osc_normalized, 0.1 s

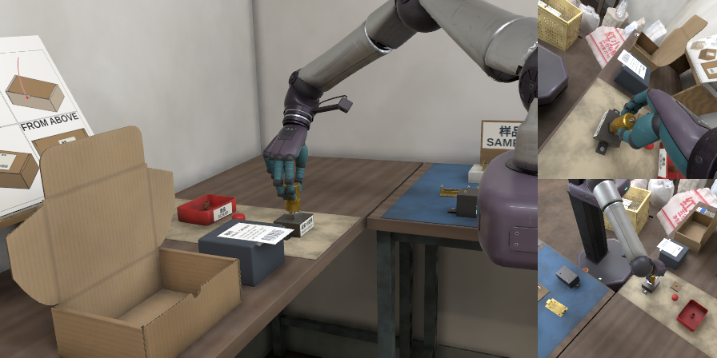R 554 -284 88, -1 0 -100, 11 99 -1, 24, tips 15 28 124, 24 65 124, 7 68 125, -10 43 56, -22 42 51. Base. Camera 93 828 431, 41 -88 -25, -91 -41 -6

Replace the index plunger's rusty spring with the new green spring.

[0.003, 0.001, -0.001, 0.001, 0.002, -0.319, 0.83, 0.000, 0.000, 0.000, 0.000, 0.000, 0.000, 0.000, 0.000, 0.000, 0.000, 0.000, 0.000, 0.000, 0.000, 0.000, 0.000, 0.000, 0.000]
